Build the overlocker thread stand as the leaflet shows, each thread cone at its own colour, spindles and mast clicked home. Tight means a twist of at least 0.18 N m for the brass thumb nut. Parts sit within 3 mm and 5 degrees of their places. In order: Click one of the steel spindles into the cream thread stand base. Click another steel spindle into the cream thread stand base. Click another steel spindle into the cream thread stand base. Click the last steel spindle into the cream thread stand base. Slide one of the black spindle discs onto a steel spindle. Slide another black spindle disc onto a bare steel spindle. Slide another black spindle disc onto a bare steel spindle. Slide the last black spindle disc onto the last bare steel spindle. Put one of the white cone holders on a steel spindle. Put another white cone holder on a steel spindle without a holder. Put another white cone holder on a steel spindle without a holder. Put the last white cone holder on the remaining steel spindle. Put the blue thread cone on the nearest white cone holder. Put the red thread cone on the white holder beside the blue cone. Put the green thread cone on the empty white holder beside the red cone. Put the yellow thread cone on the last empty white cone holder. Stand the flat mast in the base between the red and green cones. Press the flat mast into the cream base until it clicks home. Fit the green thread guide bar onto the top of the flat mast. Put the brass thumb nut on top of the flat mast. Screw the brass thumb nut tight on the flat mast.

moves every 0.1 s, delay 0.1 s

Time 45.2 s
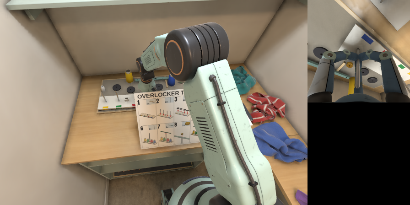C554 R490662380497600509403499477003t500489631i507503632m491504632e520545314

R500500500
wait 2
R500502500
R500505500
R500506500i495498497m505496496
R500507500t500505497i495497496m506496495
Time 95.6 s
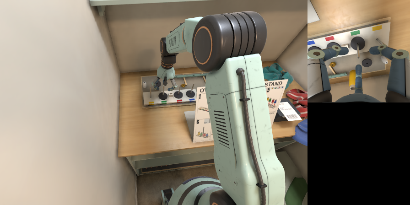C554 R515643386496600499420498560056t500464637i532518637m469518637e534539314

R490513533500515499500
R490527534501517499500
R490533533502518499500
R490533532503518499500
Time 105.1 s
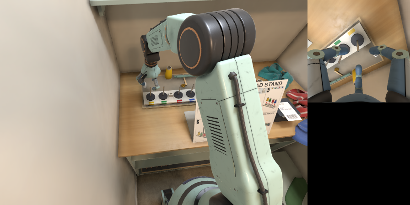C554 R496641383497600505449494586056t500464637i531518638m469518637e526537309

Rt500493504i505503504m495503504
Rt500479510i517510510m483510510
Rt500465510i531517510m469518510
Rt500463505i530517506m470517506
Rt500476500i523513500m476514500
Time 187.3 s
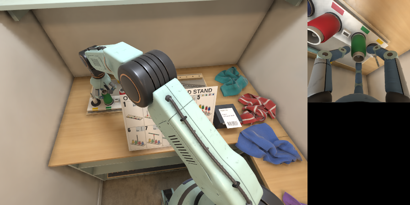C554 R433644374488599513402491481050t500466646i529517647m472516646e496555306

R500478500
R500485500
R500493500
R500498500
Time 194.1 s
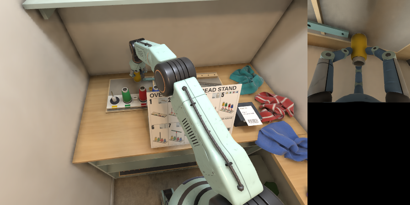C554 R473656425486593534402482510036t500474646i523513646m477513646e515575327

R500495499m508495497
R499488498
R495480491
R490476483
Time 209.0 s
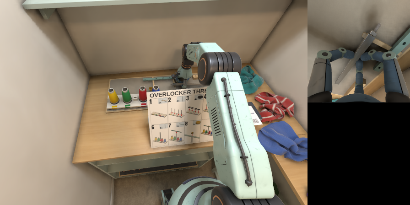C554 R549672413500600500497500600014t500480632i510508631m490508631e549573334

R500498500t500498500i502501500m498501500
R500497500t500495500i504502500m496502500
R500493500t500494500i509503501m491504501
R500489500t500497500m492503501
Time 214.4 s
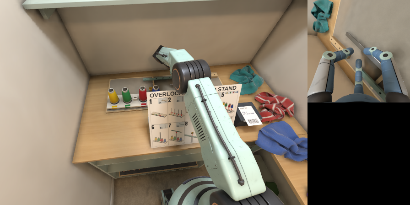C554 R554659411570571501429570501029t500477647i519511647m481511647e529580333

R500502500499496499500
hold
hold
hold
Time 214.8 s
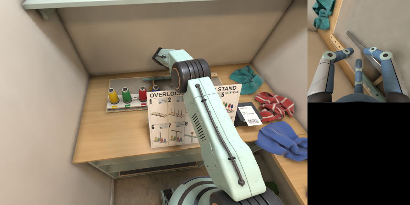C554 R554659411571571503429571498029t500477647i519511647m481511647e528580333

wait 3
R500503500500500501500
R500508501500501502500
R500513501500501503500
R499516501499501504500
R499514500
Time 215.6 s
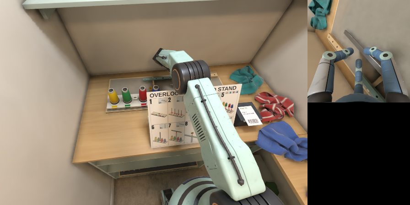C554 R554664412568573502427568498029t500477647i519511647m481511647e529583334

R500512500
R500508500
R500504500
hold
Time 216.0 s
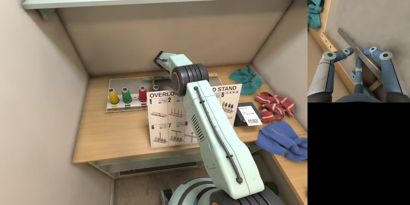C554 R554668412567574501426567498029t500477647i519511647m481511647e529586334

hold
hold
R500501500
R500502500
hold
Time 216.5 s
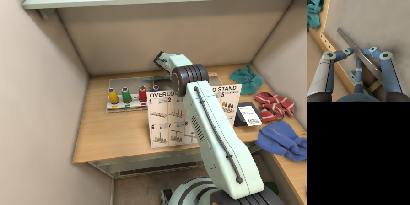C554 R554669412567574501426567498029t500477647i519511647m481511647e529586334

hold
Rm499501500
Ri501501500
Rt500505500i495498500m504498500
R500502500
R500503500t500505500i495498500
Rt500505500i495498500m505498500
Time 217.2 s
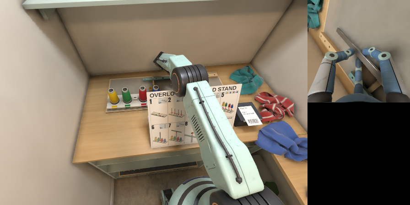C554 R554669412567574501426567498021t500482647i516508647m483508646e529586335

R501503500t500501499i497499499m502500499
Rt500506497i492496496m508497496
Rt500510495i486493492m514494492
Rt500513494i481491489m519491490
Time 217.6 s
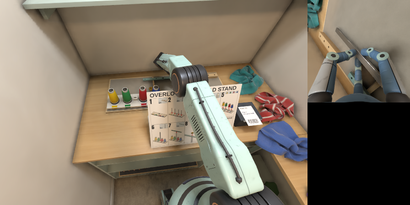C554 R554670412567574501426567498012t500488644i513505645m486506645e529587335

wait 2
Rt500506496
Rm518494490
Rt500506497i482494490
R500498500
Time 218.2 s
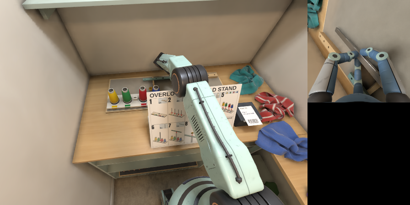C554 R554670412567574501426567498009t500491643i513504645m487504645e529587335

R500495500
R500490500
R500485500
R500483500i481494490
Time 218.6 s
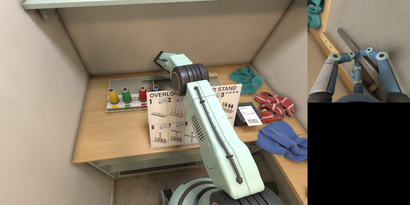C554 R554666412567574501426567498008t500492642i513504645m487504645e529584334

R500486500t500504498i481494489m519495489
R500490500i481495489
R500494500t500503498
hold
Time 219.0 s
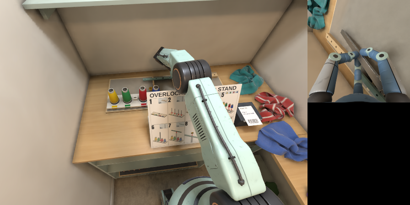C554 R554661412567574501426567498008t500492642i513504645m487504645e529580333

Ri480495489
hold
hold
R499494500501500500500t500503499i480496489m520496489
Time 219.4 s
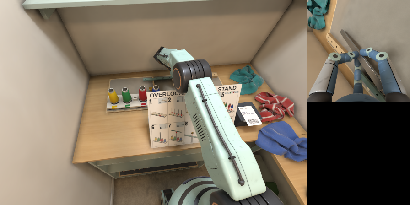C554 R554661412567574501426567498008t500492642i513504645m487504645e529580333

R499488499502501501500
R499479496505503502500
R498473493508505503500
R494468487512506505500
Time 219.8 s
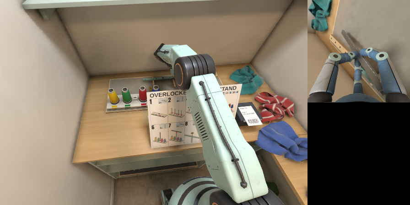C554 R553653410565576504424565506008t500492643i513504645m487505645e530570331

R492467480514507506500i479496489m520496489
R492469478514507507500
R492471478515508507500t500502499
R492473479515508506500m521496489
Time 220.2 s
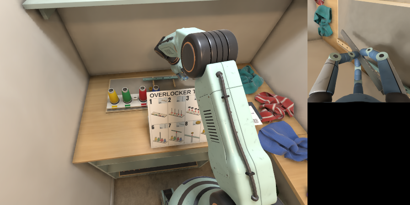C554 R549640401559580516420553528008t500492643i513504645m487505645e531547319

R492474479514508507500
R492475480513509509500
R493475481512509510500i479497488
R493477482511509510500
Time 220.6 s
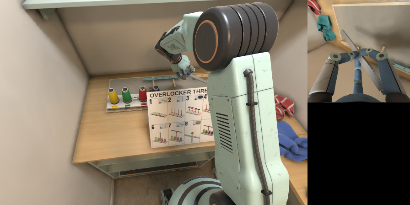C554 R546629393551582526419535548008t500492643i513504645m487505645e534531306

R493477482511509510500t500501499m521497488
R493477482512509510500i480497489
R494477482512509510500
R493477482511509511500t500501500i479497489m521497489
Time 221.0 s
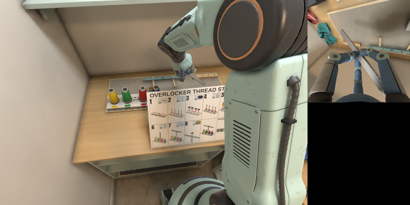C554 R542619385542584535423512563008t500492642i513505645m487505645e537521293

R491478482510509512500
R488480484509509512500
R485481485508509513500
R481483486508509513500
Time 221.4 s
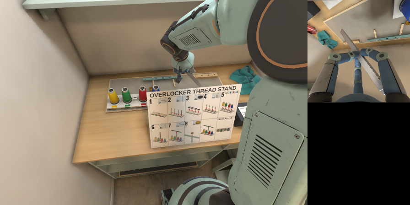C554 R537610378531585543433488573008t500492643i513505645m487505645e540514280

R478486488508508513500
R475489490508509513500
R473492492508509514500
R471496494506509514500t501500500
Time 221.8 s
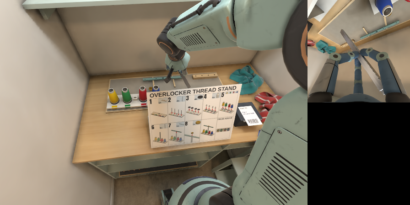C554 R526605373520584550447466578008t500492643i513505645m487505645e541511272

R469498496505509515500m521497488
R468498498505508515500
R467499497504508515500
R465500496503508516500
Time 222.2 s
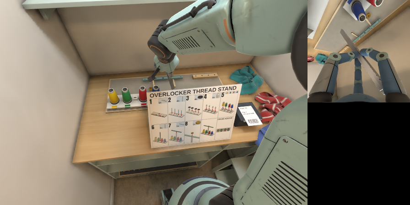C554 R511604372508584554468451581008t500491643i513505645m487505645e540510270

R463500496504508516500
R460502495504508515500
R456505493503508514500i478497488
R453510490502505509500t500499500
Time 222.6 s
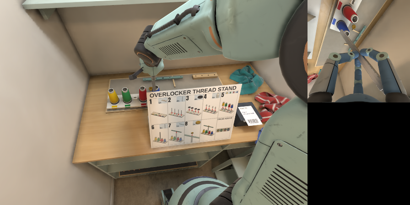C554 R495605370498581558488442581008t500491643i513505645m487505645e538511271

R454515489
R460524497t500499501m522498488
R469532509
R480532518
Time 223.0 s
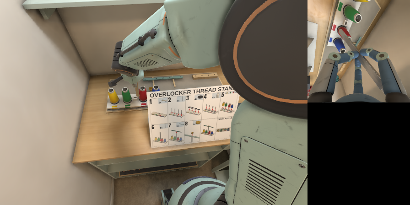C554 R475615369496580559493441580009t500490643i513505645m487505645e525516279

R490526521
R496520518
R499514513
R500507508
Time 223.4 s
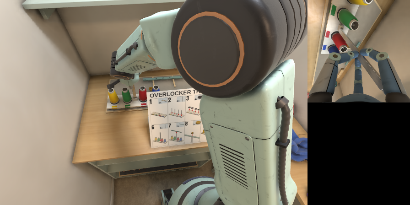C554 R472625377495581559493441580009t500490644i513505645m487505645e520522287

R500503504i478498488
hold
hold
hold
hold
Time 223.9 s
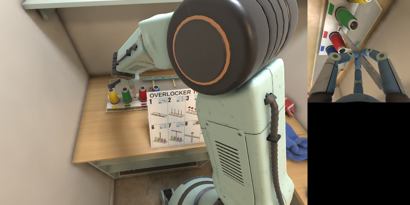C554 R472625378495580559493441580009t500490644i513505645m487505645e519523288

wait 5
R500502499
R499504499501500500500
R499505499
R499505499501500501500
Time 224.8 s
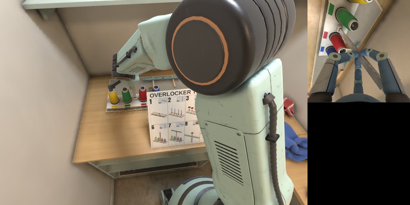C554 R472627378495580560493440580009t500490644i513505645m487505645e519523288

R500504499
R500503499
R500503500
R501503501
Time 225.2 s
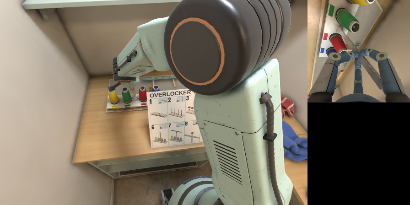C554 R472628378494580560494439579009t500490644i513505645m487505645e518524289

R501503502i477498488
R501502501
R501502501
R501502501
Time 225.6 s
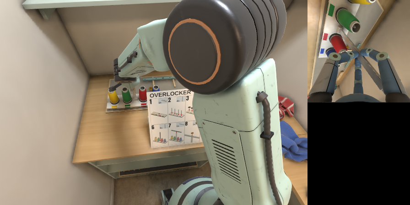C554 R472630378494580560494439579009t500490644i513505645m487505645e518524290

R500503501
R500503500
R500503500
R500503500
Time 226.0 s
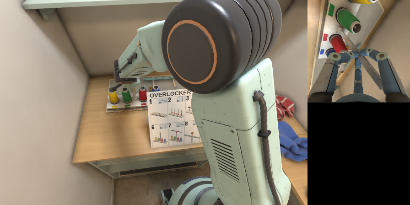C554 R472631378494580560494439579009t500490644i513505645m487505645e518525290

R500502500
hold
hold
R500503499498500499500
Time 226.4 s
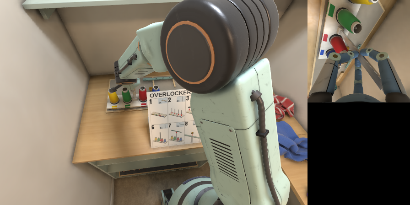C554 R472632378494580560494439579009t500490644i513505645m487505645e518525291

R500505499496500499500
R500505500494500500500
R500504501494499500500
Rt501500500
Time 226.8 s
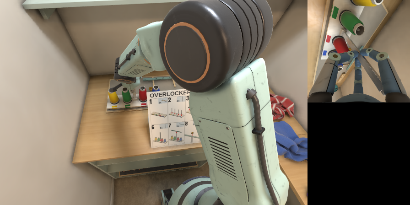C554 R472633378495584554493445583009t500490644i513505645m487506645e517526292

R500502500t500507496i483492490m517492491
hold
hold
Rt500502499i491497496m509497496
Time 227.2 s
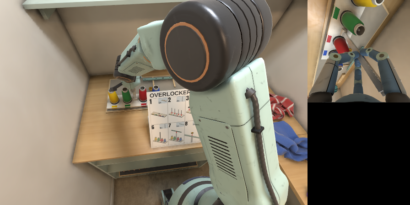C554 R472633378495584554492446584008t500492642i513504645m487504645e517526292

Rt500499500i500501500m500501500
R500501500t500497501i501502500m498502500
R500500500499500500500t500495501i503503500m497503500
R500498500497501499500t500487502i508506500m491506500
R500496500494500499500t500485503i511508501m489509501
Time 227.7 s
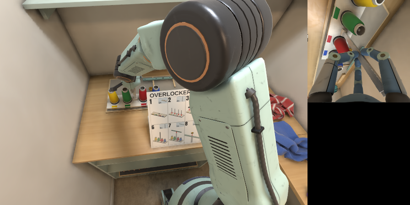C554 R472633378495585553492447584015t500488643i516507645m484507645e517526292

R500494500490500499500t500487502i508506501m493506501
R500493501487500499500i504504501
R500493502486499499500t500496501
R499494503486499499500
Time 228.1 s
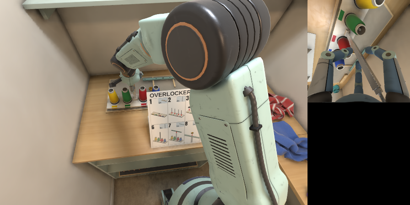C554 R473631378496592539492461592039t500474646i524513646m476514646e518528295

R499496504486500499500
R500498504488500499500
R500500503492499499500
R500502503495499500500
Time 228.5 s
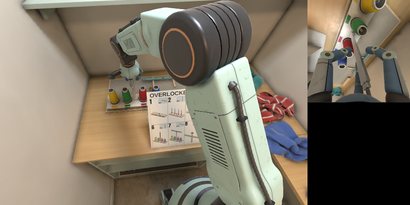C554 R472630379498598521491479597040t500472647i524514647m476514646e517533301

R500504502498500500500
R500507501
R499506500
R500506500
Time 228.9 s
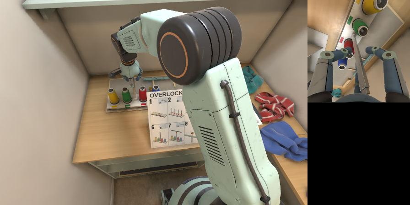C554 R472632380498598518490482598040t500472647i524514647m476514646e516535302

R501507500
R500507500
R500505500
R500506500
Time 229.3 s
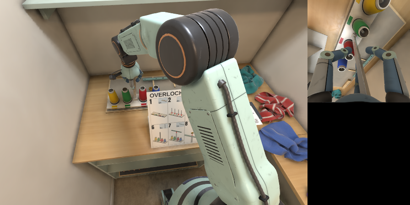C554 R472634380498598518490482598040t500472647i524514647m476514646e516535303

hold
hold
hold
R500502500
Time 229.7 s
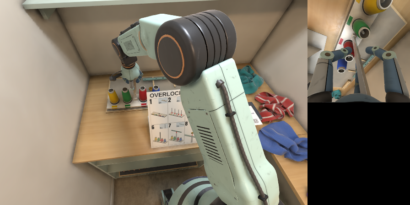C554 R472635380498598518490482598040t500472647i524514647m476514646e516536303

R500504500
R500505500
R501505500
R501505500
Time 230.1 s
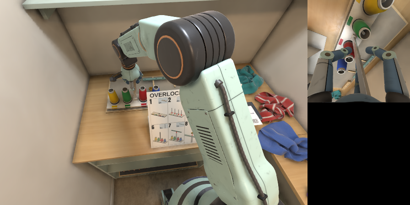C554 R472637380498598518490482598040t500472647i524514647m476514646e515536304

R500505500
R500505501
hold
hold
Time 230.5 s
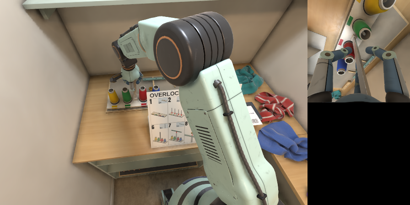C554 R472637380499598519490481598040t500472647i524514647m476514646e515537304

hold
R501504501
R501506501
R501507501
R501506501
R501505501
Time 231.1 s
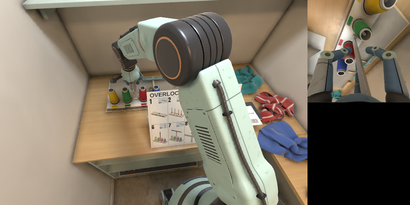C554 R472638380499598519490481598040t500472647i524514647m476514646e515537304

R501505501
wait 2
R501506501
R501508501
R501509501
R501510501
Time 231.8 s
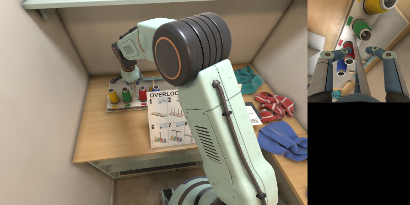C554 R472639380499598520490480598040t500472647i524514647m476514646e514537304

hold
hold
R502510501m500500501
R502511501
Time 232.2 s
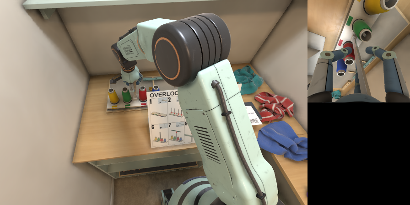C554 R472639380499598520490480597040t500472647i524514647m475514646e514537304

R502512502
R501513502
hold
Rm501501500
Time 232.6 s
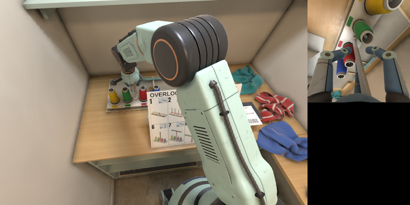C554 R472641380500598520490480597040t500472647i524514647m475514647e514538305

hold
hold
R501502500
R500500499m500500499
R500497499m500499499
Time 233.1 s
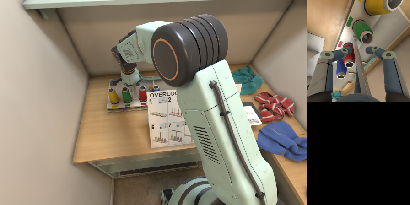C554 R472641379500598520490480597040t500472647i524514647m476515647e514538305

R500492500
R500483501
R501475501
R501475501
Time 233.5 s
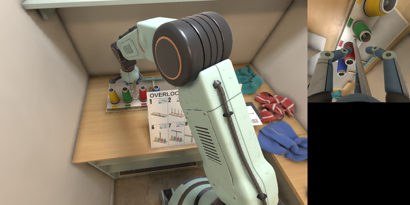C554 R472635379498598519490481598040t500472647i524514647m476514646e515535303

R500481501
R499489500
R499495500
R500499500
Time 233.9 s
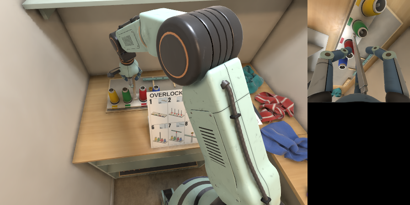C554 R472629379498598518490482598040t500472647i524514647m476514646e516534301

hold
hold
hold
hold
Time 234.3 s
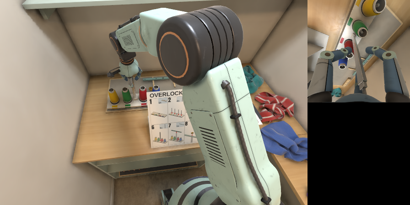C554 R472629379498598518490482598040t500472647i524514647m476514646e516534301

hold
hold
hold
hold
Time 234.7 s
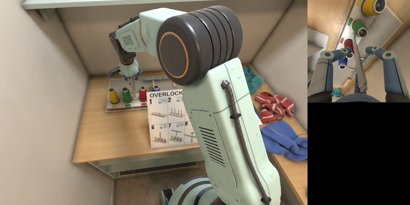C554 R472629379498598518490482598040t500472647i524514647m476514646e516534301

hold
hold
hold
hold
